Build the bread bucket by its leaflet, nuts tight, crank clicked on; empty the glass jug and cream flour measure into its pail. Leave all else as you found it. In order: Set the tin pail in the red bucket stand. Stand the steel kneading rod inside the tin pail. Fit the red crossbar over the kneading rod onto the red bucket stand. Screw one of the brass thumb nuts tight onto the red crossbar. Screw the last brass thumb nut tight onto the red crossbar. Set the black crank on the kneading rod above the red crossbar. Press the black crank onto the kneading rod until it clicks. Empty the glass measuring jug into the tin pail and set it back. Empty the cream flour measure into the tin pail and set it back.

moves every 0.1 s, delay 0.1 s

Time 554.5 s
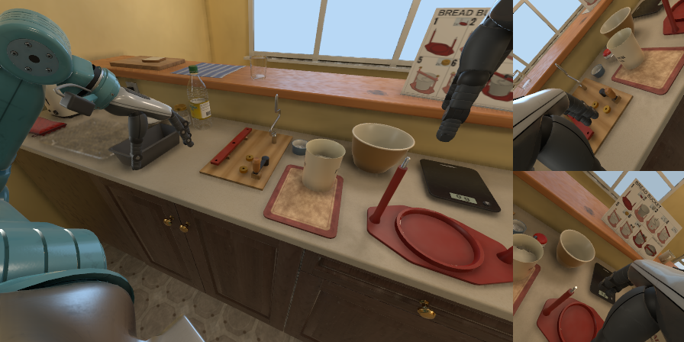C538 R560529306500600500566500575096t515488623i521606624m504606625e583503230 L450560335500600500434500425096t515512623i521394624m504394625e386561296 E541538

hold
R500498500 L500498500
R499494499e500501503 L500494500e502499503
R499488499e500499505 L499488499e503495505
R499482499e499494504 L499483499e503489504
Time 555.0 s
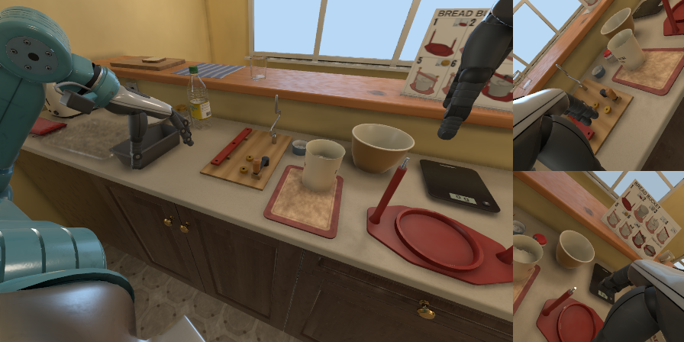C538 R560528306500600500566500575096t515488623i521606624m504606625e583504231 L450560336500600500434500425096t515512623i521394624m504394625e387562297 E541538

R500478499e497489503 L500478499e502483504
R499474500e495486503 L500474500e502478505
R500472500e494484502 L500472500e502476505
R500473500e494483501 L500473500e501477504
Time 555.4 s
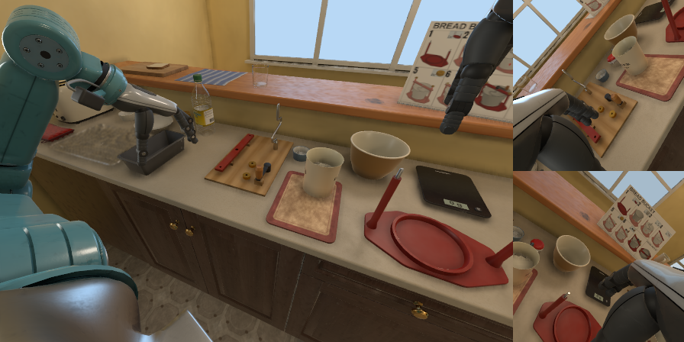C538 R562527309500600500566500575096t515488623i521606624m504606625e584510235 L453559338500600500434500425096t515512623i521394624m504394625e390565302 E541538

R500476500e495483500 L500476500e501478502
R500478500e496483500 L500478500e500479500
R500477501e496482500 L500477500e500478500
R500477500e496482500 L500476500e500477501
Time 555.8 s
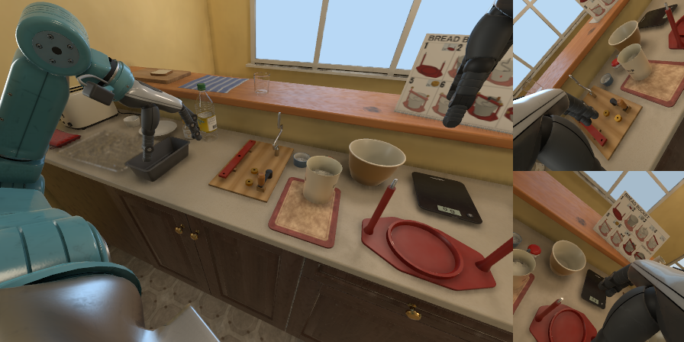C538 R565527312500600500566500575096t515488623i521606624m504606625e584511238 L455559340500600500434500425096t515512623i521394624m504394625e393564306 E541538

R500477500e496483500 L500477500e500478501
R501480500e497484500 L500479500e500480500
R500480501e497484500 L501480501e500480500
R500478501e496483501 L501478501e500478500
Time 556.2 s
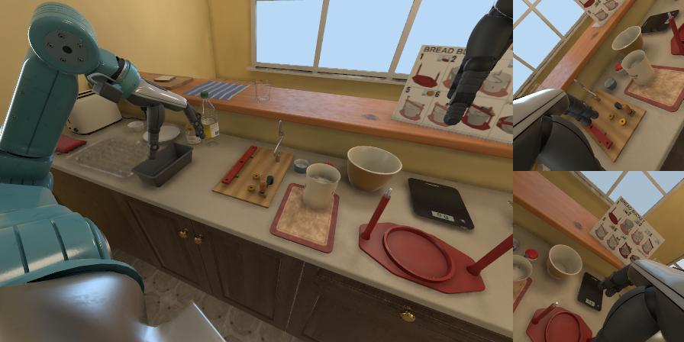C538 R566527313500600500566500575096t515488623i521606624m504606625e584514240 L456559342500600500434500425096t515512623i521394624m504394625e395565308 E541538

R500477500e496482501 L500476500e500478500
R500476500e496482501 L500476500e501478501
R500477500e496482501 L500477500e501478501
R501479501e497484502 L500478500e501480501
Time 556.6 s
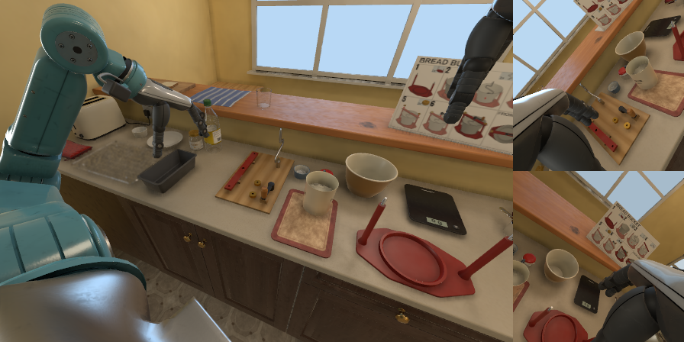C538 R568527315500600500566500575096t515488623i521606624m504606625e584517242 L458559344500600500434500425096t515512623i521394624m504394625e396565310 E541538

R501480501e497485502 L500480500e502481501
R500482501e498487503 L501483501e502484500
R500487500e499492503 L501487501e503489500
R500493500e499499504 L500492500e503495501
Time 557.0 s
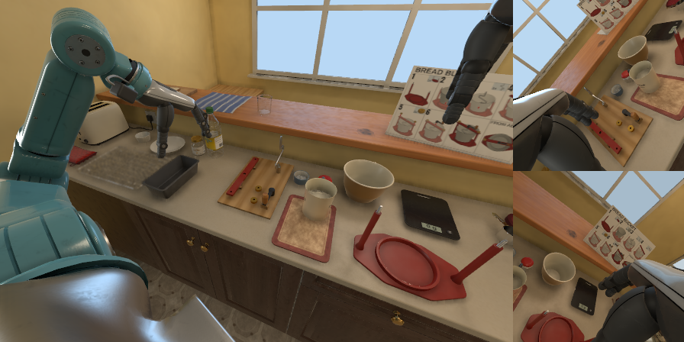C538 R569529317500600500566500575096t515488623i521606624m504606625e584520244 L459561346500600500434500425096t515512623i521394624m504394625e399567311 E541538

Re498503503 Le503500502
hold
hold
L500499500
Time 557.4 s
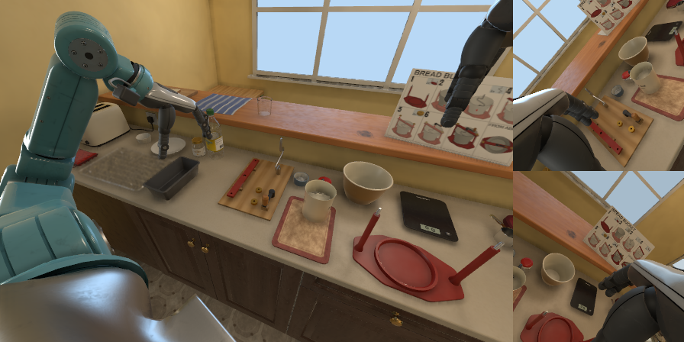C538 R569529317500600500566500575096t515488623i521606624m504606625e583521245 L459561345500600500434500425096t515512623i521394624m504394625e399568312 E541538

hold
E499500
E484504
E455510
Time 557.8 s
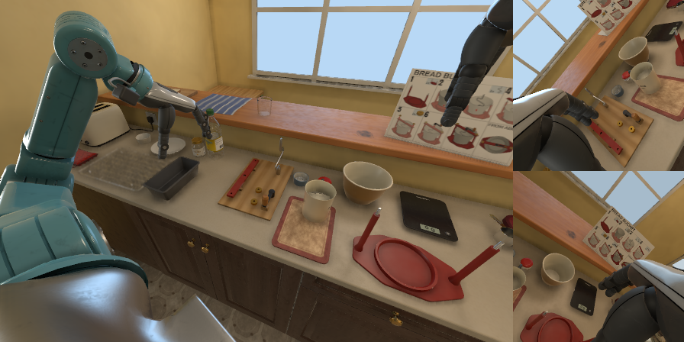C538 R569529317500600500565500576096t515488623i521606624m504606625e583521245 L459561345500600500435500424096t515512623i521394624m504394625e399567312 E541538

E422518
E397523
E389525
E402522
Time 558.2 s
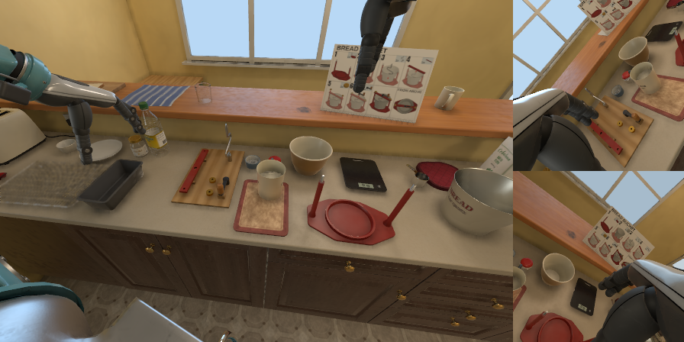C543 R527527337500600500531500595096t515488623i521606624m504606625e568519277 L415558322500600500469500405096t515512623i521394624m504394625e373565268 E518543

E433515
hold
hold
hold
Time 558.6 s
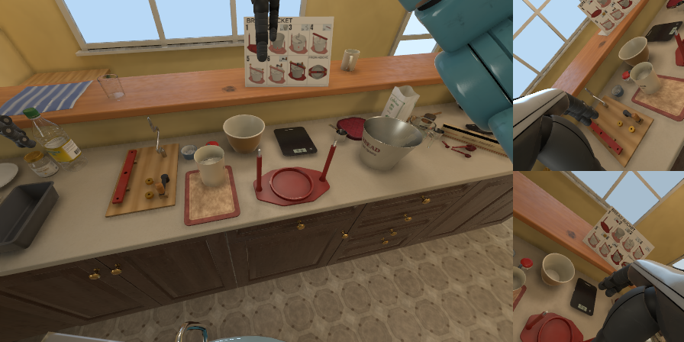C546 R501525342500600500509500600096t515488623i521606624m504606625e554517292 L395557301500600500491500400096t515512623i521394624m504394625e366564239 E505546

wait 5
Li501500500
Li502500500m501500500
Lm502500500
Li502500500
hold
hold
hold
hold
B505499500
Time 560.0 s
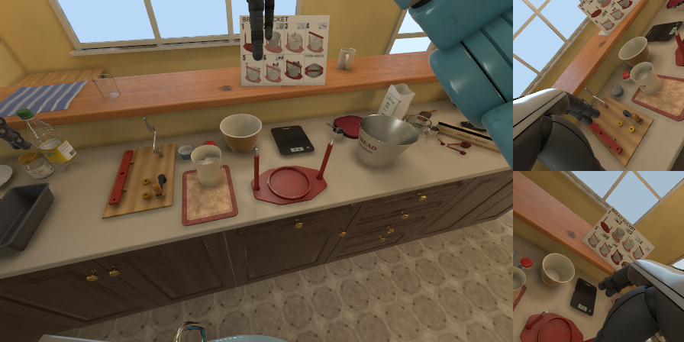C546 R500525342500600500509500600096t515488623i521606624m504606625e554517292 L394557300500600500491500400096t515512623i524395624m506394625e366564238 E505546

B515495500
B529491500
B541487500
B550485500
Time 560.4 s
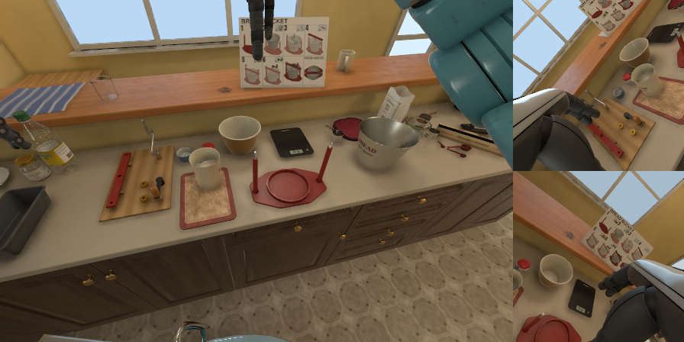C546 R500525342500600500509500600096t515488623i521606624m504606625e555517296 L394557300500600501491501400096t515512623i524395624m506394625e367564241 E505546

B556483500
B558482499
B556483499
B550485500
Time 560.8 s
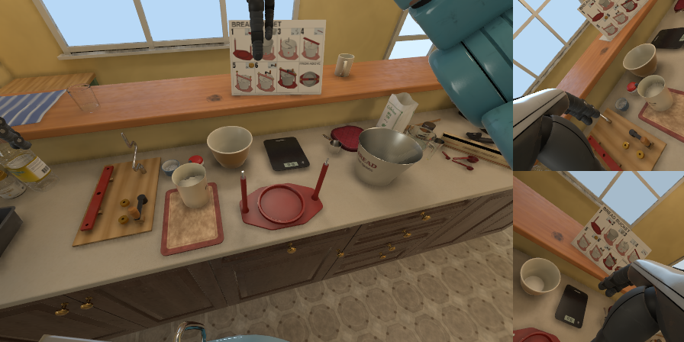C546 R500525342500600500509500600096t515488623i521606624m504606625e555517295 L394557300500600500491500400096t515512623i524395624m506394625e367564241 E505546

B541488500
B530491500
B516495500
R499499497
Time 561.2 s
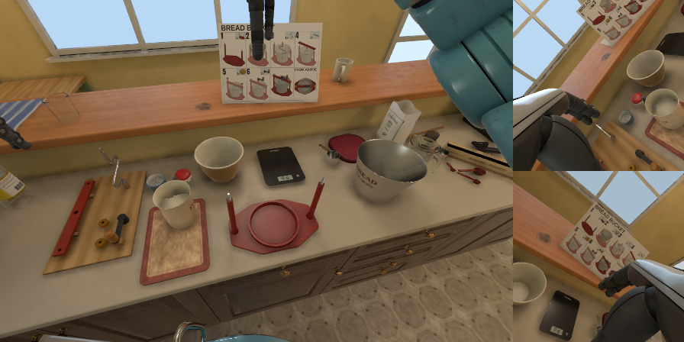C546 R500526341500600500509500600096t515488623i521606624m504606625e554517292 L394557300500600500492500400096t515512623i524395624m506394625e366563237 E505546

hold
hold
hold
hold
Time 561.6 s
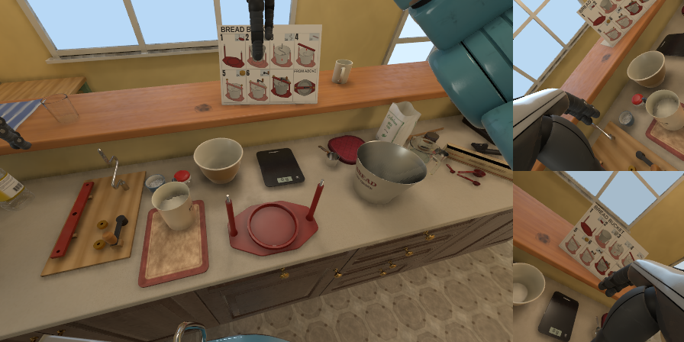C546 R500525342500600500509500600096t515488623i521606624m504606625e554517293 L394557300500600500491500400096t515512623i524395624m506394625e366564238 E505546

hold
hold
hold
hold
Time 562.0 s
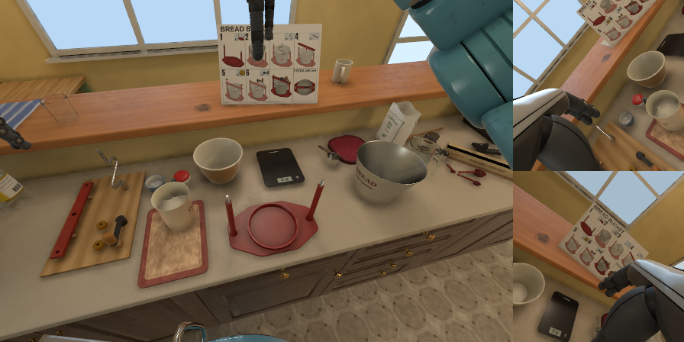C546 R500525342500600500509500600096t515488623i521606624m504606625e554517292 L394557300500600500491500400096t515512623i524395624m506394625e366564238 E505546

hold
R505504500499496499500t500505501i500495501m500495500e510501500
R512508500499491499500t500510501i500490501m500489500e522501501
R521514501498484498500t500511501i500488501m500488500e535504501
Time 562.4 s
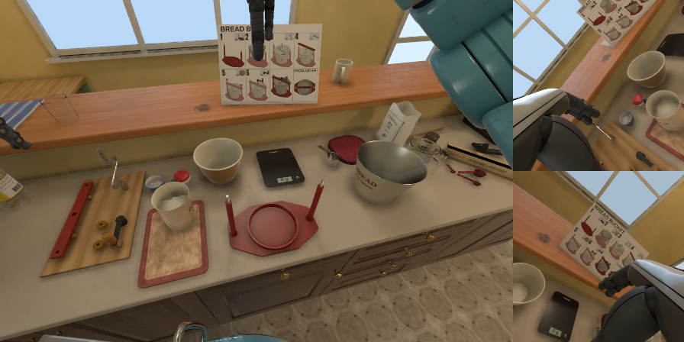C546 R502527342501600499505501600096t515490624i521603625m504604625e558517292 L394557300500600500491500400096t515512623i524395624m506394625e366564238 E505546

R528520502496478498500t500512500i500488500m500488500e544506499
R534525502495473497500t500512500i500489500m500488500e547513498
R538528501494470496500t500512500i500489500m500488500e546520496
R540530501494468496500t500503500i500495500m500493500
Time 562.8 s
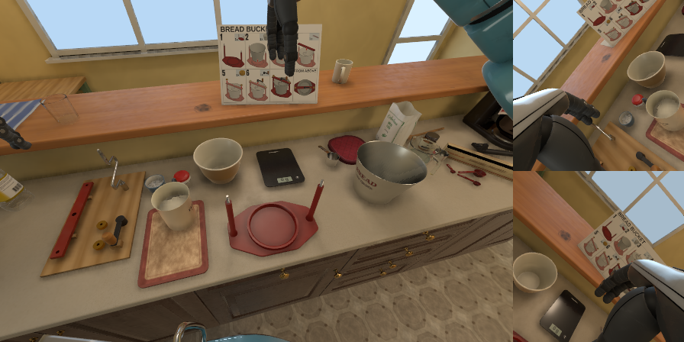C546 R514535342506600495472506596068t515505624i521587626m504588625e576523292 L394557300500600500491500400096t515512623i524395624m506394625e366564238 E505546

R540530501494468496500t500511500i500494500
R540529501494467496500t500501500i500498500m500498500
R540529501494467496500t500504500i500496500m500496500
R541530501494467496500t500507499i500494499
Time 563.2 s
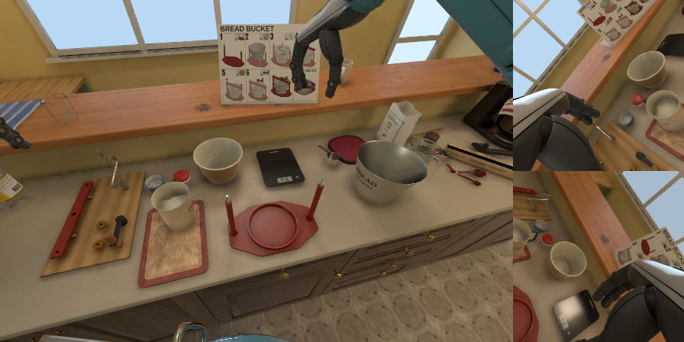C546 R529546342514599492437515576054t515513624i521581626m504583625e586531290 L394557300500600500491500400096t515512623i524395624m506394625e366564238 E505546

R541530501494468495500t501522497i500485498m500492499
R540530501495468495500t500502500i500498500m500499500
R540530500496467495500t500495501i500504501
R540530499498467494500
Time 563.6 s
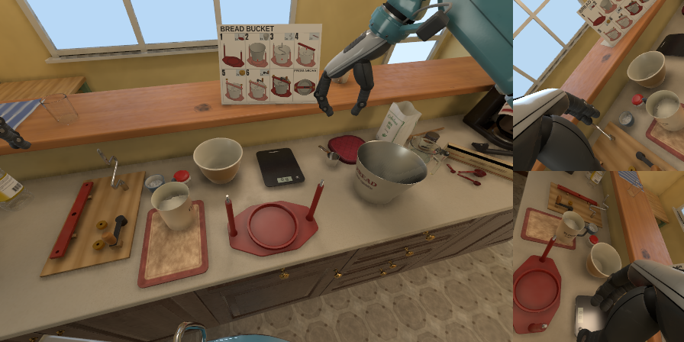C546 R546558342523597493411524538033t516526623i521571624m504577625e593538288 L394557300500600500491500400096t515512623i524395624m506394625e366564238 E505546

R541530499501467494500
R540531499502467494500t500498500
R541531499503467493500
R541530499504467493500e515507490
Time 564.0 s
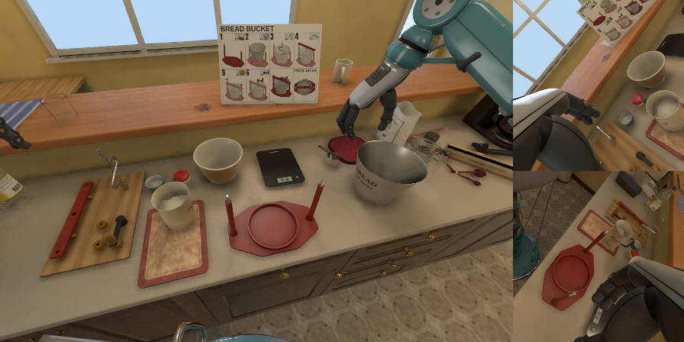C546 R565573342532594508406533488049t515515625i521579626m504579625e598545285 L394557300500600500491500400096t515512623i524395624m506394625e366564238 E505546

R541529498504467493500
R541529498503467494500
R542531498503467494500
R542530499503467494500
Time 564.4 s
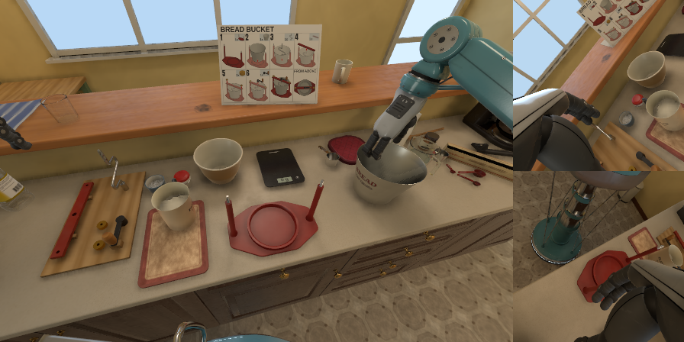C546 R583586342531591528425542449050t515515625i521579626m504579625e605549280 L394557300500600500491500400096t515512623i524395624m506394625e366564238 E505546

R541529499504468493500
R536526499503472494500
R531522499503476495500
R523516500502482496500
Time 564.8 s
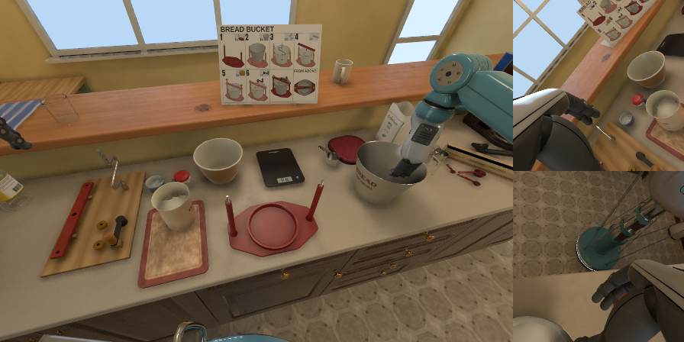C546 R598597342523587544456550425050t515515625i521579626m504579625e611552274 L394557300500600500491500400096t515512623i524395624m506394625e366564238 E505546

R515511500501488498500
R507505500501494499500
hold
hold
